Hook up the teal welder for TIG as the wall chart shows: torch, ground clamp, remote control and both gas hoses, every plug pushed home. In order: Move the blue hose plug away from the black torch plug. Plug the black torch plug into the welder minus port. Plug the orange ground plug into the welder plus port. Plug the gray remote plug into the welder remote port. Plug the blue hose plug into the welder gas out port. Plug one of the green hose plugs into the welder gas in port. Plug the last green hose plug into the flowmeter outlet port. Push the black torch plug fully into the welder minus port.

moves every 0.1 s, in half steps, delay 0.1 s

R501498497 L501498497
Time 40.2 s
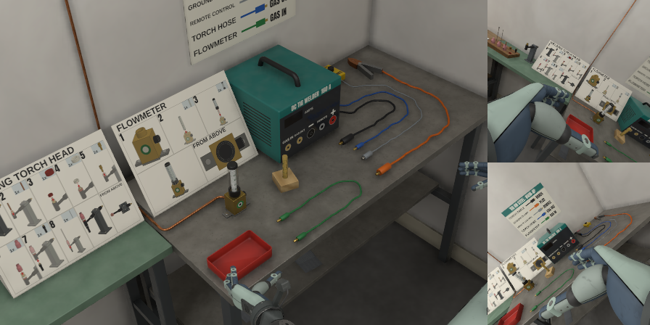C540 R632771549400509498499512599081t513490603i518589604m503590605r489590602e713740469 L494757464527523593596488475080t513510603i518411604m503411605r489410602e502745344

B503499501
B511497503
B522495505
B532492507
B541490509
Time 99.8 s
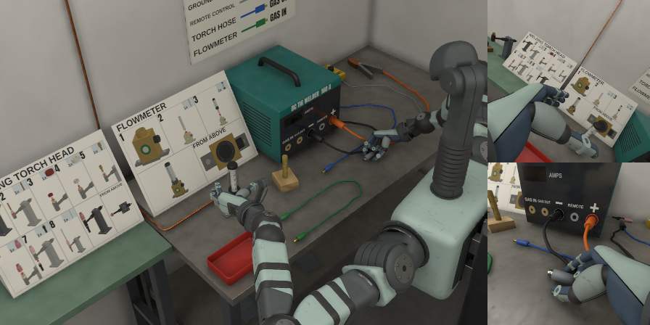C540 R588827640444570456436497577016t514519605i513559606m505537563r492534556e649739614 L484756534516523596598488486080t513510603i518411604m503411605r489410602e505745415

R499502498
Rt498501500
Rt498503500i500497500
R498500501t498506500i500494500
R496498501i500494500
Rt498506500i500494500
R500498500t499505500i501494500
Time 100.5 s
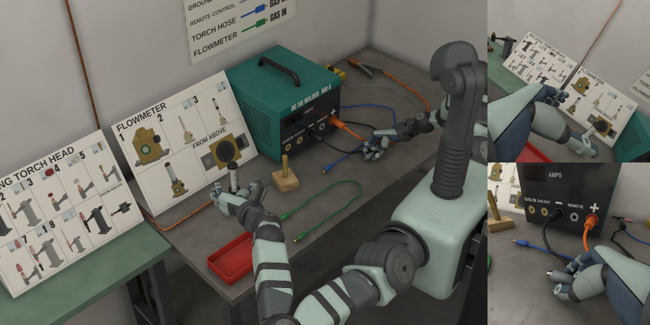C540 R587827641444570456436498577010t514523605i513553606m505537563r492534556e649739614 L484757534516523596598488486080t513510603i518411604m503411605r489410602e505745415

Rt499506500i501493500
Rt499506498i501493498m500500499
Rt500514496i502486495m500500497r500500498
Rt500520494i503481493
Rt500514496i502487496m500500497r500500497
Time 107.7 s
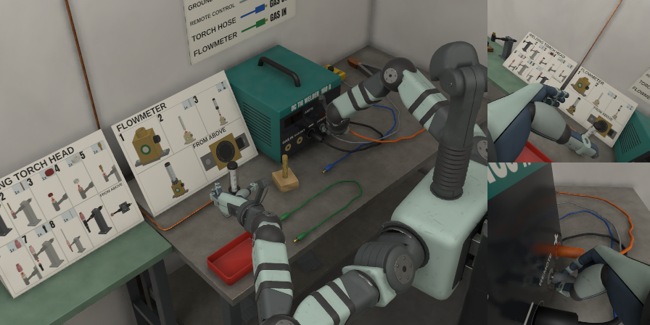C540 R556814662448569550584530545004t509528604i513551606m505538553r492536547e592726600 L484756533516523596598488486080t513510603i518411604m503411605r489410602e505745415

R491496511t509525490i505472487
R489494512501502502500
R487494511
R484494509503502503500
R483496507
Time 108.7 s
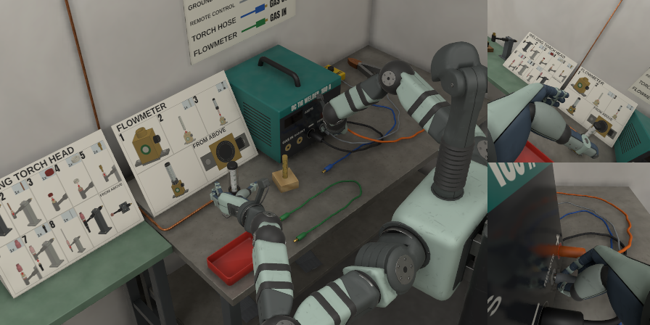C540 R555814663450569552586531542003t506530603i513552607m505538553r492536547e590727600 L484756533516523596598488486080t513510603i518411604m503411605r489410602e505745415

R488498510
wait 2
Rt511523491
R492498507
R489496506
R487496504
R487498504
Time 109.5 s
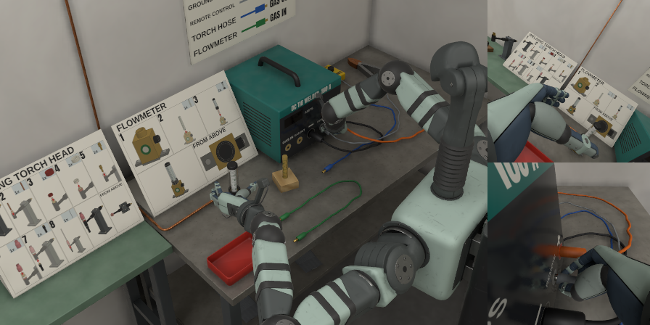C540 R554814663450570552586531541003t505530603i513552607m505538553r492536547e590727600 L484757534516523596598488486080t513510603i518411604m503411605r489410602e505745415

R487500504
R490502507
R491502511
R492498513t512522491
R492496513
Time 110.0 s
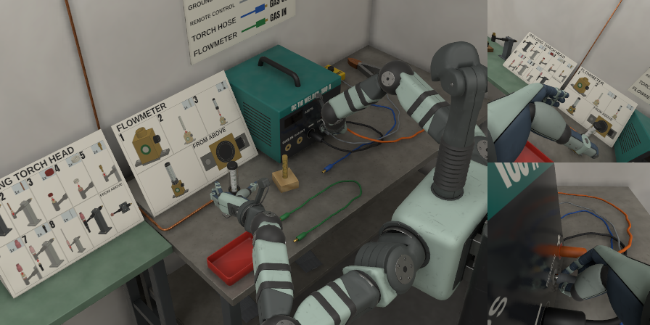C540 R554814663450570552586531541003t505530603i513552607m505538553r492536547e590727600 L484756533516523596598488486080t513510603i518411604m503411605r489410602e505745415

R487496511
R483496507
R483498507t509522491i506470486
R483500507
R487502511
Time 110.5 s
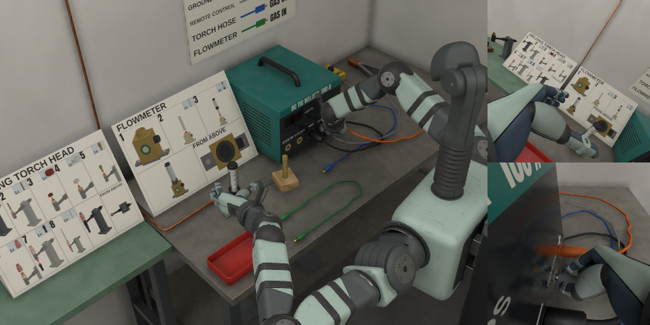C540 R554814664451570552586530541002t505531603i513553607m505538553r492536547e590728600 L484756533516523596598488486080t513510603i518411604m503411605r489410602e505745415

R490502514
R490500514
R487498512
hold
hold
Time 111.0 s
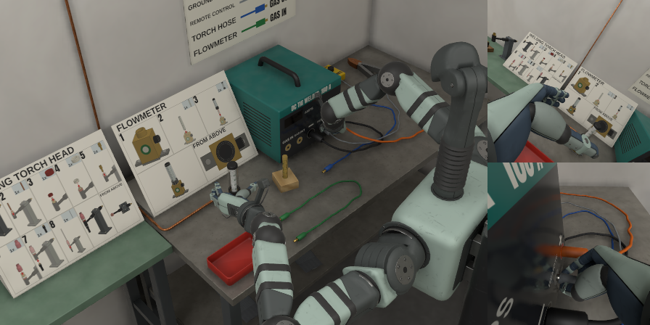C540 R554814664451570552586530541002t504531603i513553607m505538553r492536547e590728600 L484756533516523596598488486080t513510603i518411604m503411605r489410602e505745415

hold
R492498507503494503500
R495498506503488503500
R498498507503484501500
R500498506503484501500
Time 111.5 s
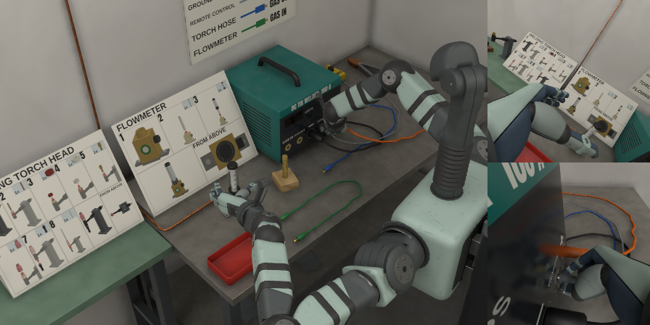C540 R554814664447569549583530547003t505530603i513553607m505538553r492536547e592726601 L484757533516523596598488486080t513510603i518411604m503411605r489410602e505745415

R498496507501488502500
R497496509501492502500
R494498508
R492498509
R490498509
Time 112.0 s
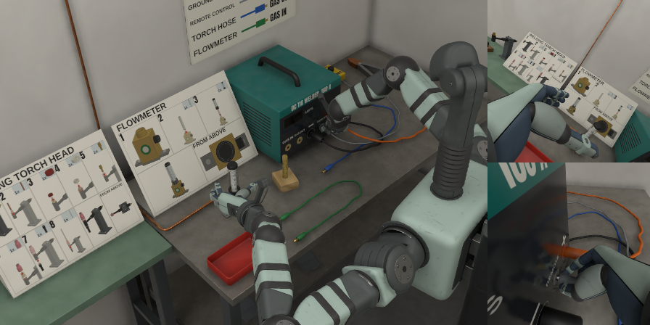C540 R554814664444570545580531551003t505529603i513552607m505538553r492536547e594725601 L484756533516523596598488486080t513510603i518411604m503411605r489410602e505745415

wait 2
R496498508
R499498504
R501498502503496501500
R503496501
R504496501501496502500
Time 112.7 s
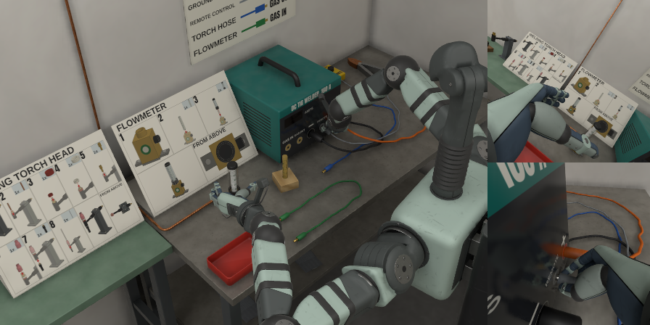C540 R554814664444569545579531553003t506529603i513552607m505538553r492536547e595724602 L484757534516523596598488486080t513510603i518411604m503411605r489410602e505745415

R503496501501496502500t507524491i505471487
hold
hold
R501496502
hold
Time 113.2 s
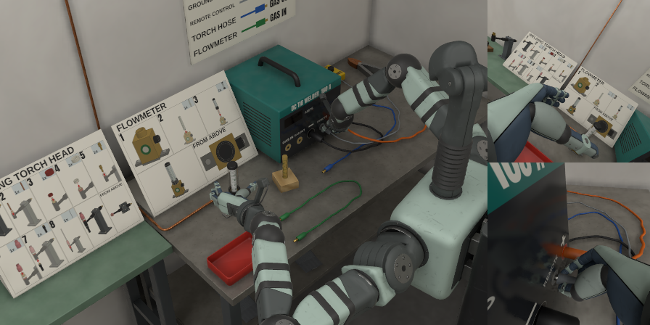C540 R555814664442569544578531554004t505529604i514551607m505538553r492536547e596724602 L484757534516523596598488486080t513510603i518411604m503411605r489410602e505745415

hold
R501498502
R501498504503498501500
R501498504503496501500
R502498506
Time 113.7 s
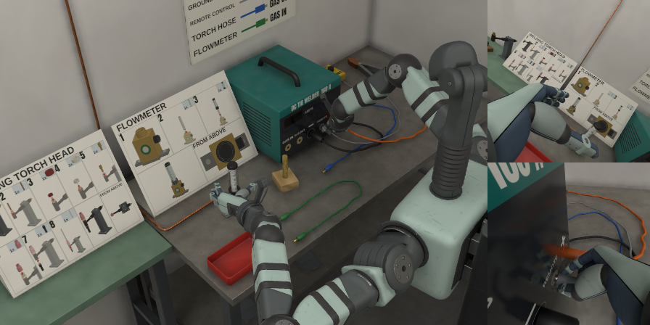C540 R555814664442569544578531555004t505528604i514551607m505538553r492536547e596724602 L484757534516523596598488486080t513510603i518411604m503411605r489410602e505745415

R499500504500498500500
R497500505t508525490i504474488
hold
R495498506
R495498506
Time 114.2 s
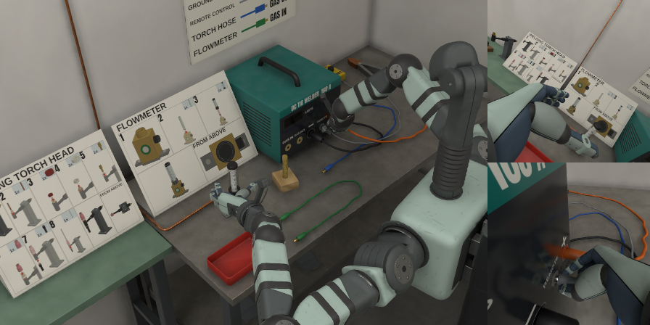C540 R555814664442569543577531555003t504528604i513551607m505538553r492536547e596724602 L484757533516523596598488486080t513510603i518411604m503411605r489410602e505745415

R495496506
R496498508
hold
R496498508
R494500508
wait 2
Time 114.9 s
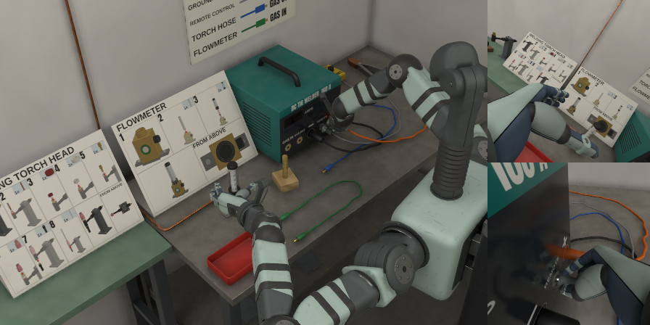C540 R555814665442569543577531555003t503529603i513550606m505538553r492536547e596725602 L484756533516523596598488486080t513510603i518411604m503411605r489410602e505745415

R497496505499500498500
R499494503497500497500
R499494503494500494500
R498492501492500494500
R498492501495500497500
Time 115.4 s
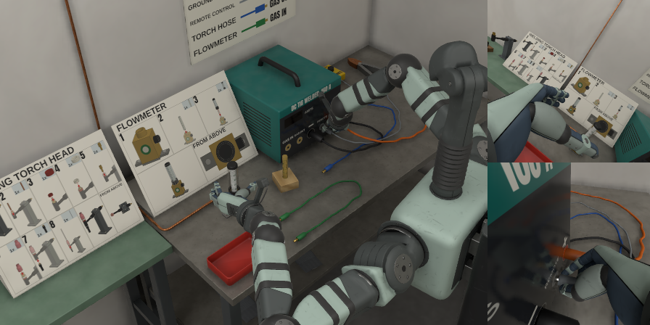C540 R555814664445574540579530553003t503529603i513550607m505538553r492536547e596724602 L484757534516523596598488486080t513510603i518411604m503411605r489410602e505745415

Rt511525490
hold
hold
R496496499502504499500
R493496498502506499500
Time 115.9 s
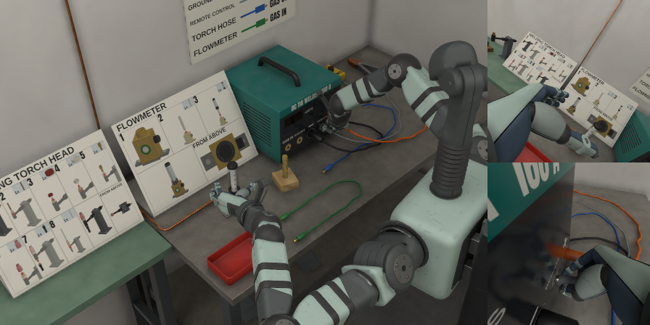C540 R555813664446575539580530552003t503529603i513551607m505538553r492536547e595724601 L484757534516523596598488486080t513510603i518411604m503411605r489410602e505745415

R493496498501504502500
hold
hold
R496496499503500503500t511521492i504477490
R496496499506500506500t511519494i504479492
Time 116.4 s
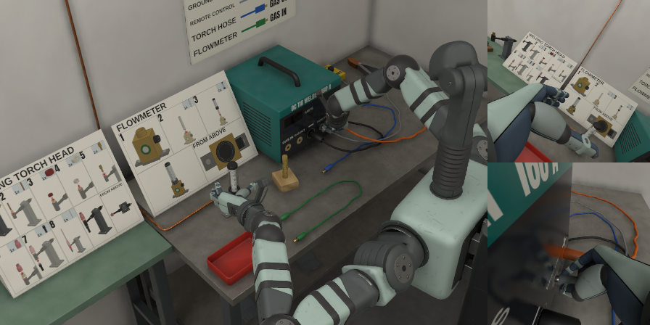C540 R555813664447575541581530550003t503529603i513551607m505538553r492536547e594724601 L484757534516523596598488486080t513510603i518411604m503411605r489410602e505745415

R496496501509498508500t510517495i503480493
R496496501508498506500t510516495i503481493
Rt510515496i503482494
R495496504503500503500t510514496
Ri501483494
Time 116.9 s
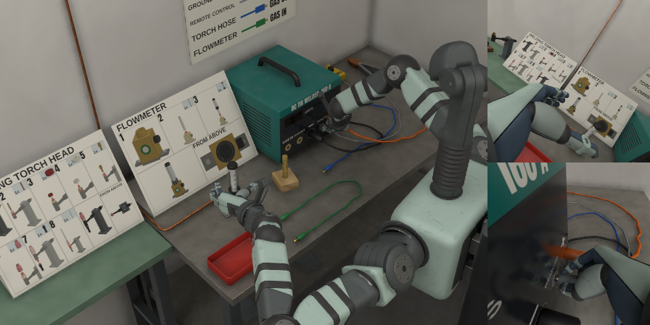C540 R555813664445571544580530551003t504530603i514552607m505538553r492536547e595724601 L484757534516523596598488486080t513510603i518411604m503411605r489410602e505745415

Rt509513496
hold
hold
R498498501503502503500i503484495
R499498498506508506500
R499498496507512508500
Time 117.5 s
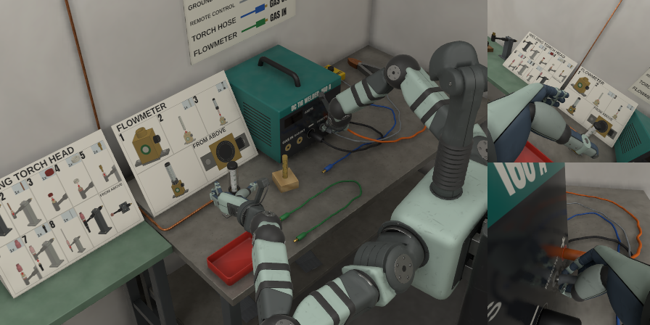C540 R555813664445569546581531550003t504529603i513552607m505538553r492536547e594725601 L484757534516523596598488486080t513510603i518411604m503411605r489410602e505745415

R497498497507514508500t509511498i502482494
R497498499506510505500
hold
hold
R498496501501500502500
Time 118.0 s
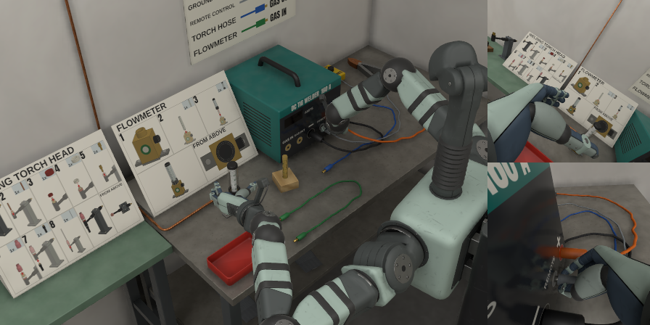C540 R555814664446565553583532545004t505528604i513551607m505538553r492536547e592726601 L484757534516523596598488486080t513510603i518411604m503411605r489410602e505745415

Rt508515496i503481493
Rt508516495i503480493
R497496503
hold
R495494504501502502500t509516495
R495496504
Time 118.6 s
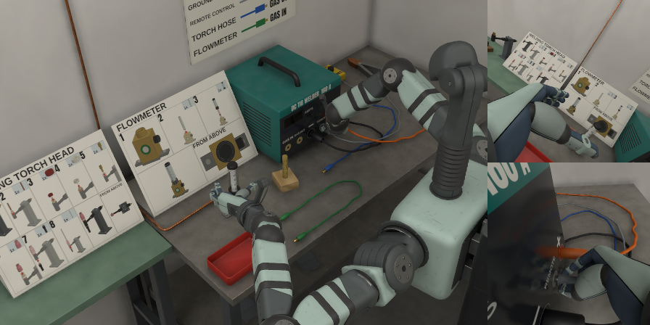C540 R555814664446565554584532544004t505528604i513551607m505538553r492536547e592726601 L484757534516523596598488486080t513510603i518411604m503411605r489410602e505745415

R495496504
R494496506
R494496506503502501500
R494494506
R492494507
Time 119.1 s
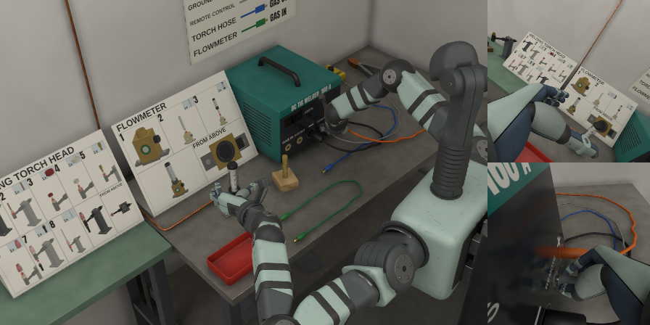C540 R555814664447565554584532543004t505528604i513551607m505538553r492536547e592727600 L484756533516523596598488486080t513510603i518411604m503411605r489410602e505745415

R494496506501500502500
R494496506
hold
hold
R495494504500500500500t510513497i503481493
R497494503t510512497i503482493
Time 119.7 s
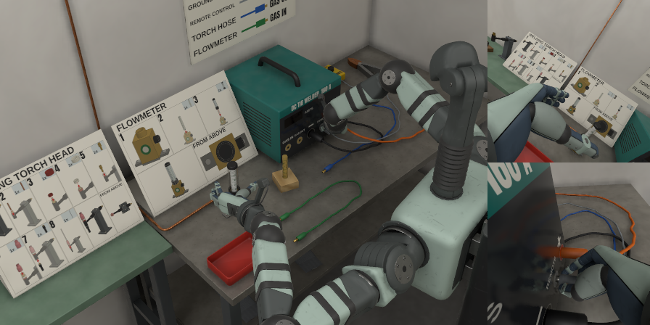C540 R554813664448566554585532542004t505529604i513552607m505538553r492536547e591727600 L484757534516523596598488486080t513510603i518411604m503411605r489410602e505745415

R497494503497498499500t510511498i503483494
R497492503497498497500t509511498
R497492503497500497500t509510498i503484495
R495492504496500499500
R495492504498500501500
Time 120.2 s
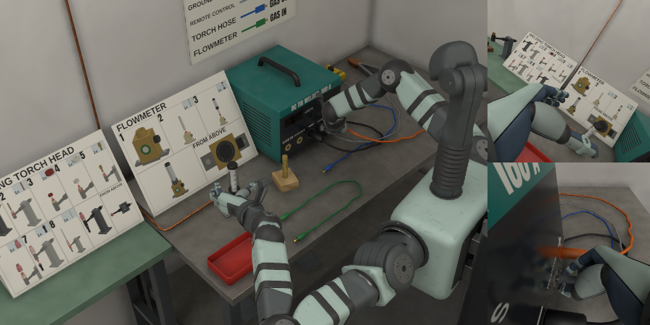C540 R554813664450570551586531541005t507528604i514552607m505538553r492536547e591726600 L484757534516523596598488486080t513510603i518411604m503411605r489410602e505745415

Rt507510497
R497494503t506511497
Ri501485495
Rt507513497i502482494
R499496503503500503500t507520493i504475490m500500501r500499501
R498498501506500505500t508525490i506471486
